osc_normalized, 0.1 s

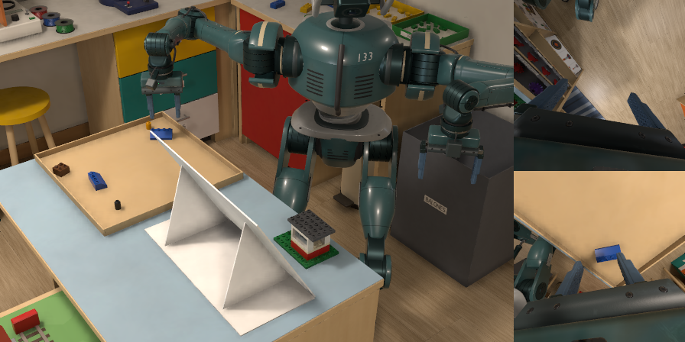R 156 -481 94, 0 1 -100, 22 -97 -1, 62. L 393 282 131, 0 0 -100, 0 100 0, 110. Base. Camera 1854 100 1079, -82 -15 -55, -18 98 0

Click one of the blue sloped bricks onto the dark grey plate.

[-0.031, -0.038, -0.040, 0.000, 0.000, 0.000, -0.12, 0.000, 0.000, 0.000, 0.000, 0.000, 0.000, -1.00, 0.000, 0.000, 0.000]
